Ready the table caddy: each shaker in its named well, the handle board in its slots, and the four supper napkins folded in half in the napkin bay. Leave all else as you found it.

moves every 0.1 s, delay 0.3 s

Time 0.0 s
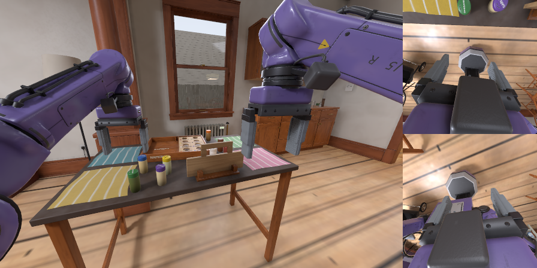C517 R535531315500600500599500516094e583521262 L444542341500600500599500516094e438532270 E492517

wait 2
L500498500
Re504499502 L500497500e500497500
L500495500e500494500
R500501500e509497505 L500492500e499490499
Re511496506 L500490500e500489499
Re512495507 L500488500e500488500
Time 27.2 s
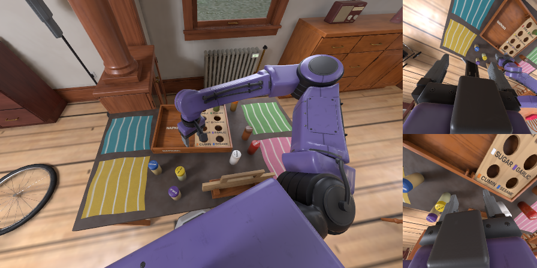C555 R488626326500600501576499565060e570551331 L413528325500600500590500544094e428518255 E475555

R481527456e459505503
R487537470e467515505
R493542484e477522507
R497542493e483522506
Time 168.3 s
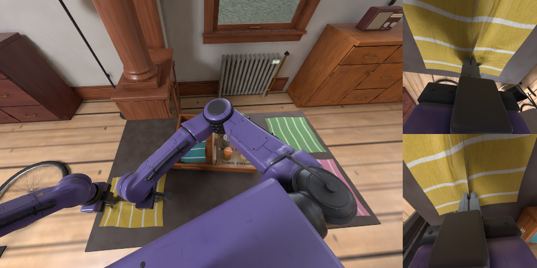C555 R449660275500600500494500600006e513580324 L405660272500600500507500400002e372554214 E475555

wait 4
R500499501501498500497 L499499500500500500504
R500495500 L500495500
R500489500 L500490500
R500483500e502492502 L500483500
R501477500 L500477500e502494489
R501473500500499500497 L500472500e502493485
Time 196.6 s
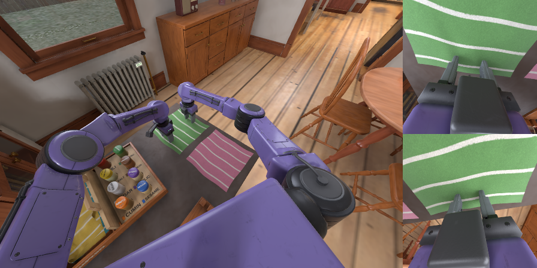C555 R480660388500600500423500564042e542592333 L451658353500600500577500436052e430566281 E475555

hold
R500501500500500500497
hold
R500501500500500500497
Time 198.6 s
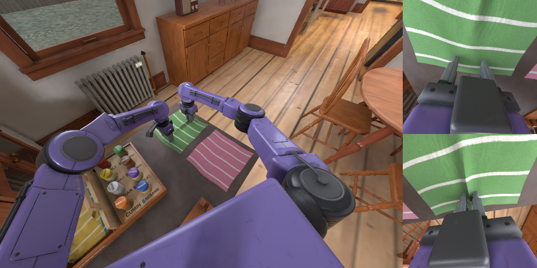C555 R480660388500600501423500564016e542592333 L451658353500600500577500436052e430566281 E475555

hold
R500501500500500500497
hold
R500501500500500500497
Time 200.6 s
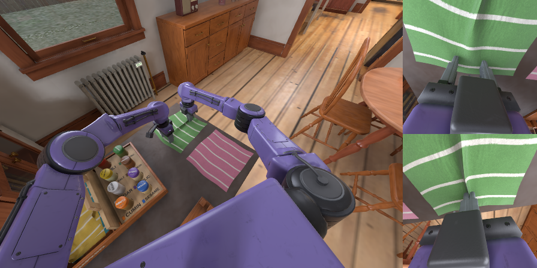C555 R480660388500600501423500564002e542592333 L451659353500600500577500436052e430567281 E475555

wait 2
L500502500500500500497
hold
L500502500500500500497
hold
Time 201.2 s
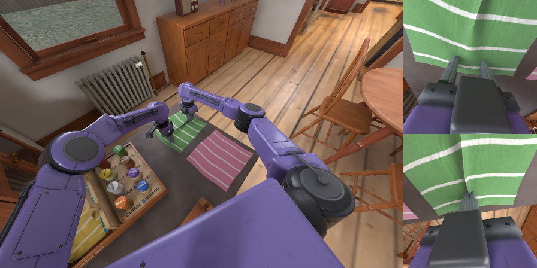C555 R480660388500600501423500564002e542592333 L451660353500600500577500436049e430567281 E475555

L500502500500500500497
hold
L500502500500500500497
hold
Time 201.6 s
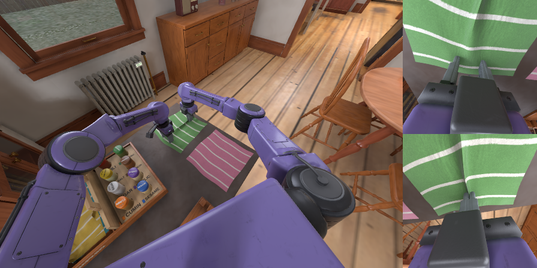C555 R480660388500600501423500564002e542592333 L451660353500600500577500436045e430567281 E475555

L500502500500500500497
hold
L499502500500500500497
Le496504500
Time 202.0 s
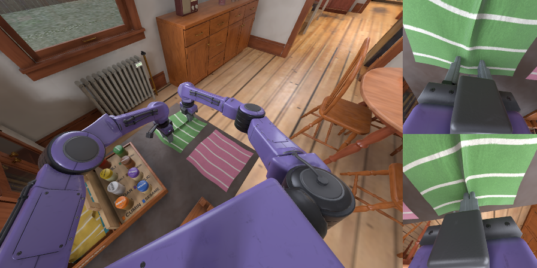C555 R480660388500600501423500564002e542592333 L451660353500600500577500436040e430567281 E475555

L499502500500500500497
hold
L500502500500500500497
hold
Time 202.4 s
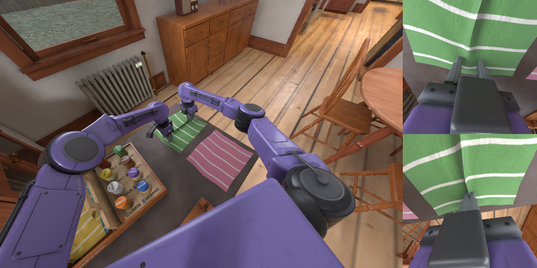C555 R480660388500600501423500564002e542592333 L451660353500600500577500436035e429568281 E475555

L500502500500500500497
hold
L500502500500500500497
hold
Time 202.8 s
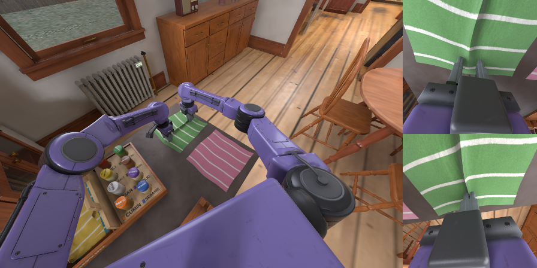C555 R480660388500600501423500564002e542592333 L451660353500600500577500436030e429568281 E475555

L500502500500500500497
hold
L499502500500500500497
hold
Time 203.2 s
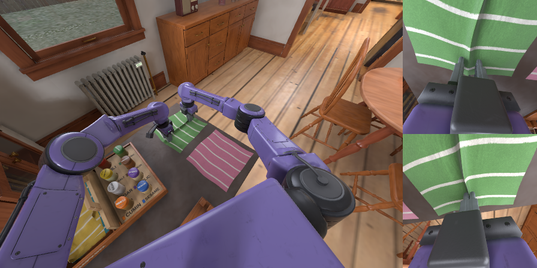C555 R480660388500600501423500564002e542592333 L451660353500600500577500436026e429568281 E475555

L499502500500500500497
hold
L500502500500500500497
hold
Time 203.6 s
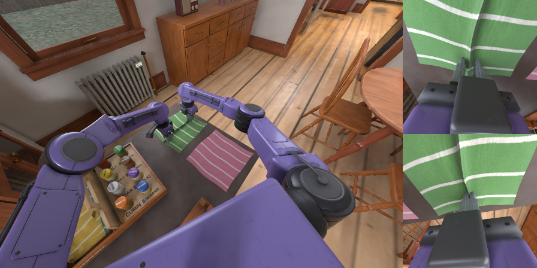C555 R480660388500600501423500564002e542592333 L451660353500600500577500436021e429568281 E475555

L500502500500500500497
hold
L500502500500500500497
hold
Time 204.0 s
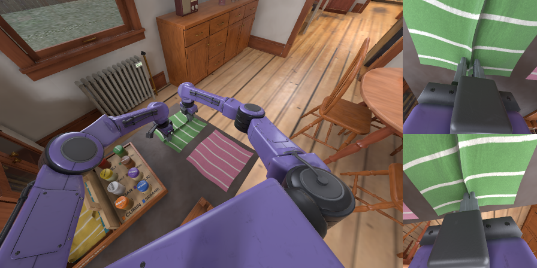C555 R480660388500600501423500564002e542592333 L451660353500600500577500436016e429568281 E475555

L499502500500500500497
hold
L499502500500500500497
hold
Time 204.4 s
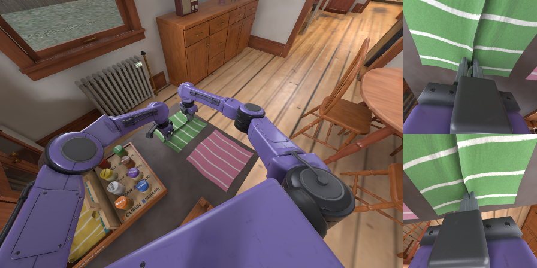C555 R480660388500600501423500564002e542592333 L451660353500600500577500436012e429568281 E475555

L500502500500500500497
hold
hold
hold
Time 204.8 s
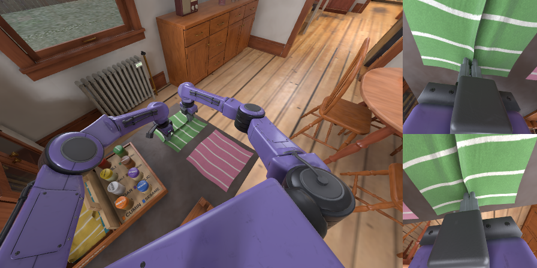C555 R480660388500600501423500564002e542592333 L451660353500600500577500436002e429568281 E475555

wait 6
R500501500499500500497 L500502500500500500497
Le494508500
Le488514499
R500501500500500500504 L500502500499500500504e486517497
R500499500 L500500500e489514498
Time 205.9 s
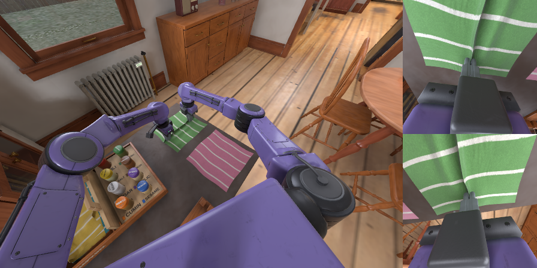C555 R480660388500600500423500564002e542592333 L451660353500600500577500436002e429568281 E475555

R500496500 L500497500e493508499
R500490500499500501500 L500492500500501500500e494500499
R500483500 L500485500
R500476500 L500477500
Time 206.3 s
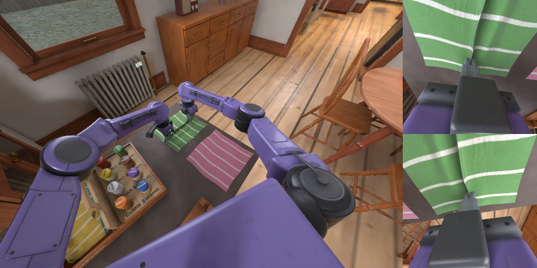C555 R480660388500600500423500564002e542592333 L451659353500600500577500436002e426571281 E475555

R500471499e506491503 L500471500
R500466500 L500466500
R500461500 L500461500
R500455500 L500456500
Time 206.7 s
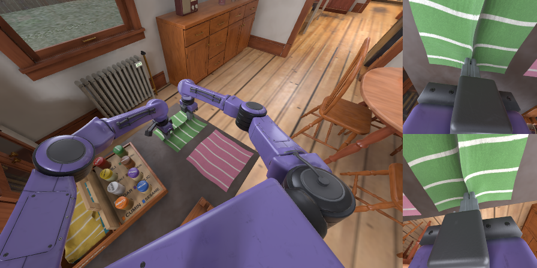C555 R480655388499600499423500564002e543591333 L451655353500600500576500436002e424570280 E475555

R500451500 L500450500
R501447499e503479504 L501447500e497474494
R503446499e503478503 L503445499e498474494
R506446498e506479503 L507446497500499500500e500474494
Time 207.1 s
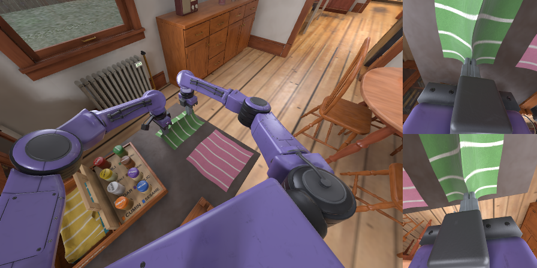C555 R480641388499600499423500564002e545585335 L451642353500600500576500436002e422561278 E475555

R510447497500499500500e511478503 L512447495500498500500e502473493
R515449496500497500500e514479503 L519450492500497500500
R520453494500495500500 L525454489499495500500
R524457493500493499500 L531457487499494500500
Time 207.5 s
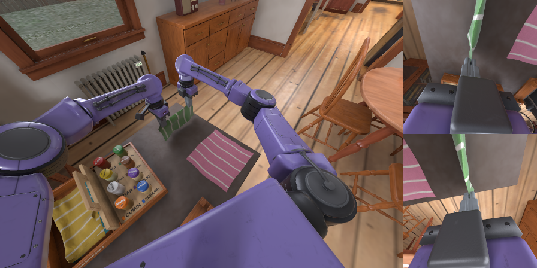C555 R481625388499600499423500564002e547578336 L452625353500600500577500436002e422553276 E475555

R527461492500493500500 L535461485499493500500
R529463491500493499500 L538463484500493500500
R530464490499493500500 L539464483500493500500e516480494
R530464490499493500500 L539464484500493500500e517482495
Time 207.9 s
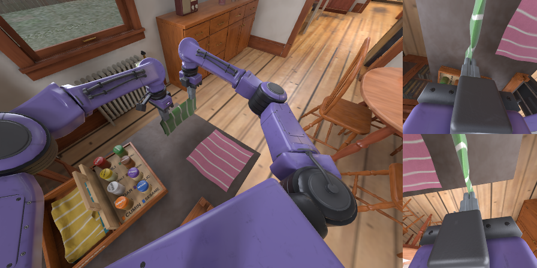C555 R488612386500600500419500559002e553572336 L461612350500600500580500440002e425545275 E475555

R529465491499493500500 L538465484500493500500e518484495
R528467491500493500500 L536467485500493500500e519485495
R526470492500494500500 L533470486500494500500e520485495
R524472492500494500500 L531472487500494500500e520487495
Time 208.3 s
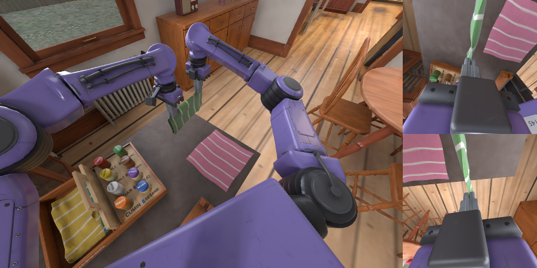C555 R495602384499600500416500554002e560569336 L471602346500600500584500446002e429540273 E475555

R522474493500495499500 L529474488500495500500
R519476493500495499500 L526477490500495500500
R517479494500496499500 L523479491500496500500
R515481494500496500500 L521482492500496500500
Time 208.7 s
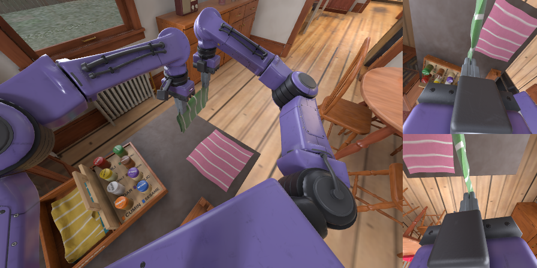C555 R504592381499600500412499548002e568563334 L482592341500600500588500452002e436535271 E475555

R513484495 L518484493500497500500
R512486496499497500500 L515486494500497500500
R510489497 L513488495
R507491498 L509491496
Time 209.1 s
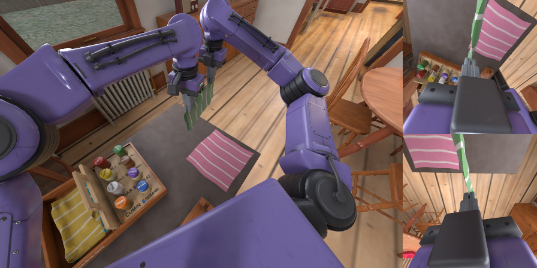C555 R509586380500600500410500544002e572560333 L489586339500600500590500456002e441532270 E475555

R504495499500499500500
hold
hold
hold
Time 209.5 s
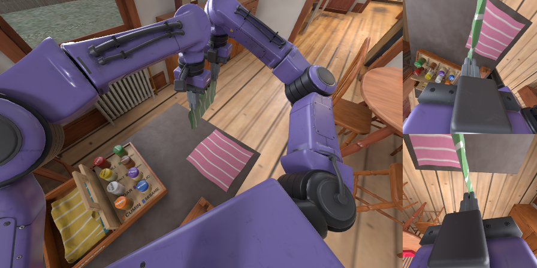C555 R511583379500600499410500543002e573559332 L492583338500600500590500457002e444531269 E475555

hold
hold
hold
hold
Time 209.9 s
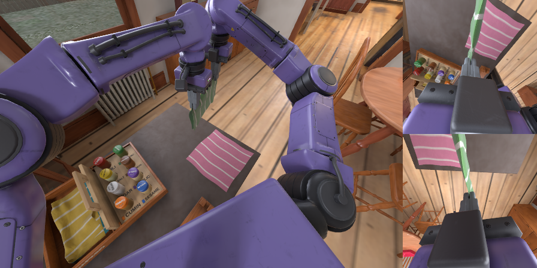C555 R512583379500600499409500542002e574558332 L492583337500600500590500457002e444531269 E475555

hold
hold
Le495506505
Le490512509
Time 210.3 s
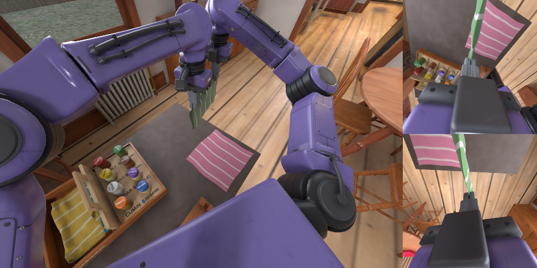C555 R512583379500600499409500542002e574558332 L492583337500600500590500457002e444531269 E475555

Le487518512
L500500500e488519512
Le492515509
L500500500500499500500
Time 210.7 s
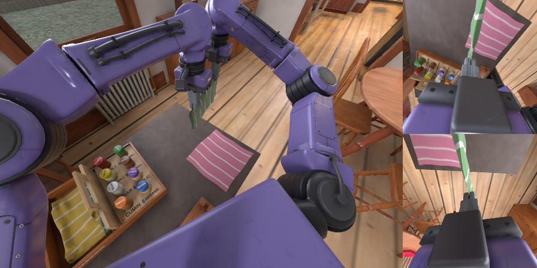C555 R512583379500600499409500542002e574558332 L492583337500600500590500457002e442534271 E475555

R500499499
hold
hold
hold
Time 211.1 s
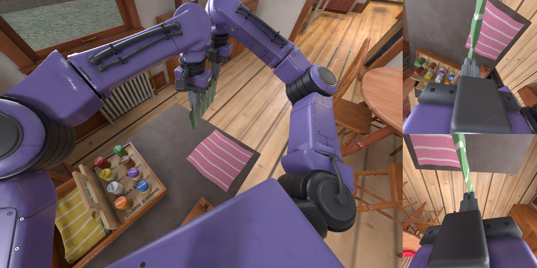C555 R512583379500600499409500542002e574558332 L492583337500600500590500457002e440537273 E475555

B498500500
B490500500
B477500500
B469500500
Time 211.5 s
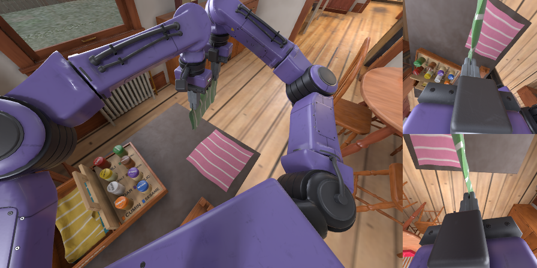C555 R512583379500600499409500542002e574558332 L492583337500600500591500458002e440537273 E475555

B472500500
B485500501
B496500505
B501500513
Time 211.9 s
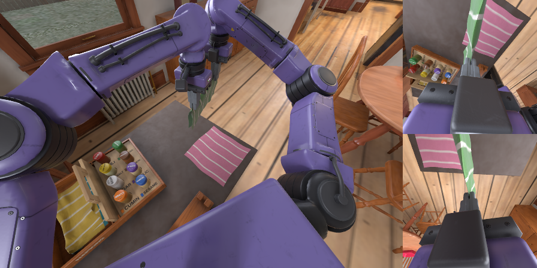C555 R512583379500600499409500542002e573558333 L492583337500600499591500458002e439537274 E475555

B501500523
L499499499 B500500533
R499496494 B500500541
B500500549
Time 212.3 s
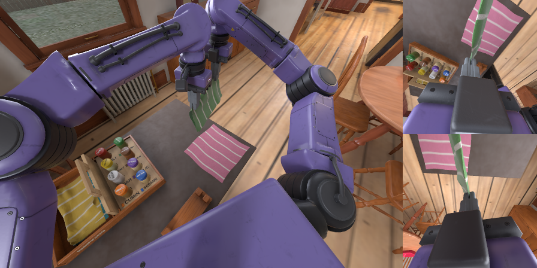C555 R512583378500600499409500542002e575558330 L492583337500600499591500458002e440537272 E475555

L498500501 B500500557
B500500565
R498501502 L498501501 B500500571
B500500576
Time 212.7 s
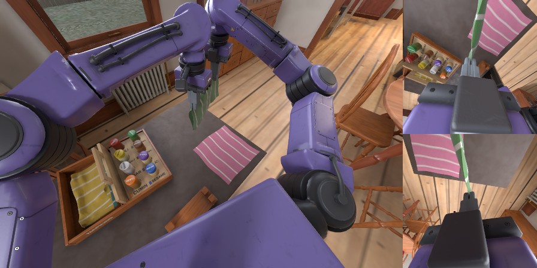C555 R511583379499600500409500542002e574558332 L492583337500600500591500458002e440537273 E475555

B500500581
B500500585
R499500500500499500500 B500500588
B500500590
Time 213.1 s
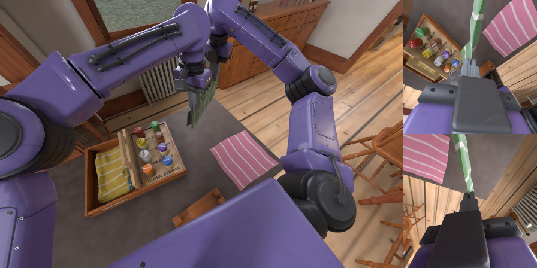C555 R511583379500600499409500542002e577558330 L492583337500600500591500458002e441537275 E475555

B500500591
L499499499 B500500591
B500500589
B500500588
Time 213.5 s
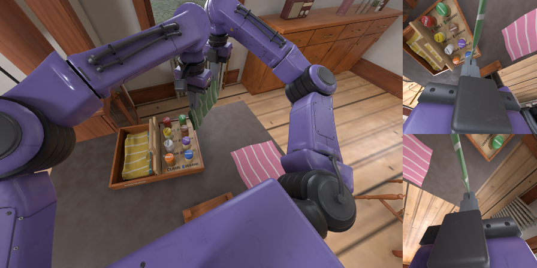C555 R511583379500600499409500542002e573558332 L492583337500600499591500458002e439537273 E475555

B500500584
B500500581
B500500575
B500500570
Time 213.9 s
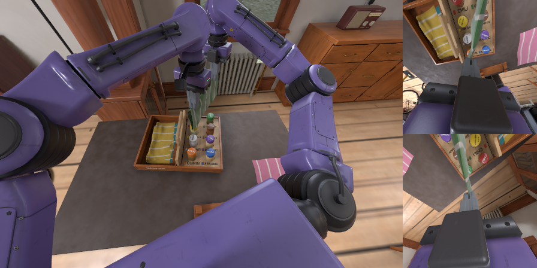C555 R511583379500600499409500542002e573558332 L492583337500600500591500458002e440537273 E475555

R501499499 L501500499 B500500563
B500500556
B500500547
R502500500 B500500539
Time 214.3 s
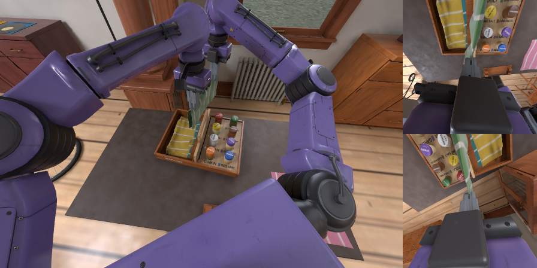C555 R511583379500600499409500542002e576558330 L492583337500600500591500458002e441537274 E475555

B500500530
R502500500 B500500521
L501500500 B500500511
R502500500500501500500 L502500500
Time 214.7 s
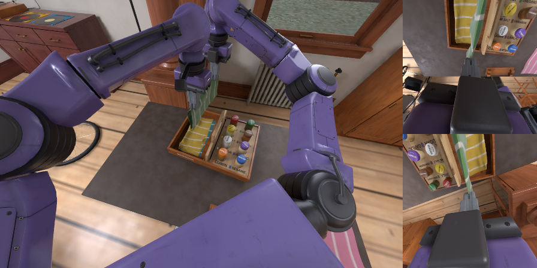C555 R511583379500600499409500542002e575558331 L492583337500600500591500458002e440537274 E475555

hold
hold
hold
hold
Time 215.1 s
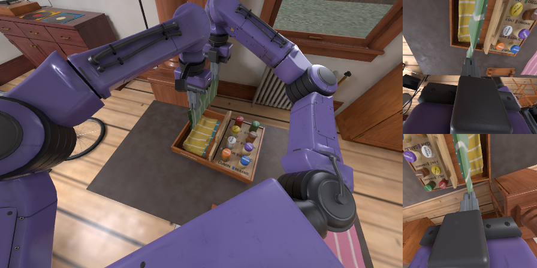C555 R512583379500600499409500542002e574558332 L492583337500600500591500458002e440537273 E475555

hold
hold
hold
hold
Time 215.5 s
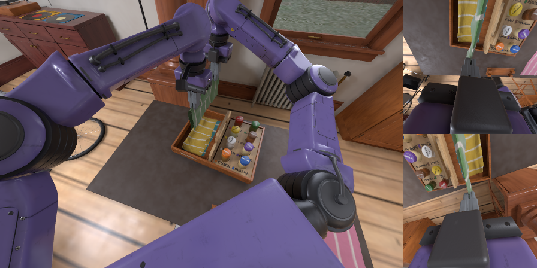C555 R512583379500600499409500542002e574558332 L493583337500600500591500458002e440537273 E475555

hold
hold
hold
hold
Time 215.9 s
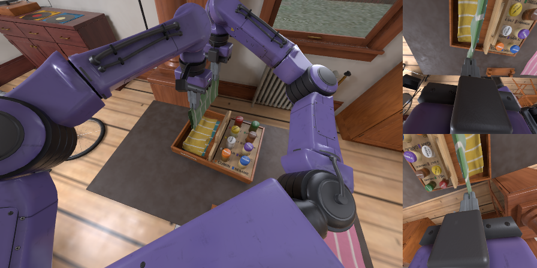C555 R512583379500600499409500542002e574558332 L492583337500600500591500458002e440537273 E475555

hold
hold
hold
hold
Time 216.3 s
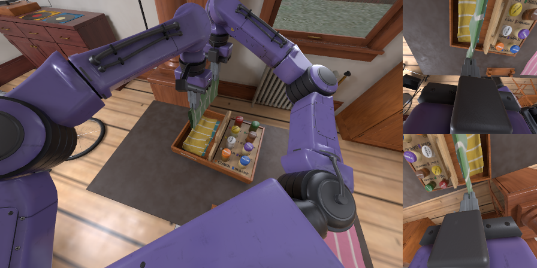C555 R512583379500600499409500542002e574558332 L492583337500600500591500458002e440537273 E475555

hold
hold
hold
hold
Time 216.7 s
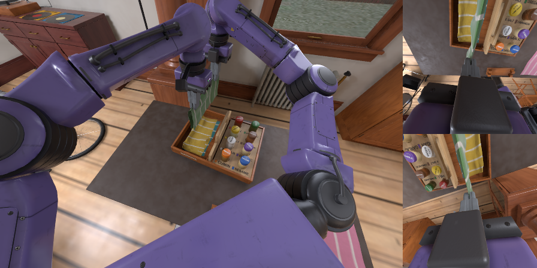C555 R512583379500600499409500542002e574558332 L492583337500600500591500458002e440537273 E475555

hold
R501504498500500499500 L502504499500500499500
R503509497500499498500 L504508498500499498500
R505515495500499497500 L506515497499499497500
R507520495499499497500 L508519496499499497500
R508525494498499496500 L510525494498499496500
R510529494498499495500 L512529492498499495500
R511532493497499495500 L512532492497499494500
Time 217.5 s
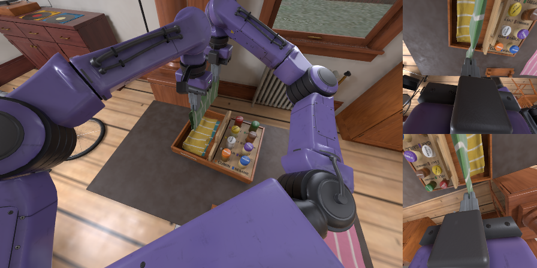C555 R513585378501600499409502542002e575560332 L494585337502600499591498458002e439538274 E475555

R512534492497499494500 L513534492497499494500e490516506
R512536492497499494500 L513536492497499494500e490519507
R512537492497499494500 L513537492497499494500
R511538493497499494500e505518500 L513538492497499493500
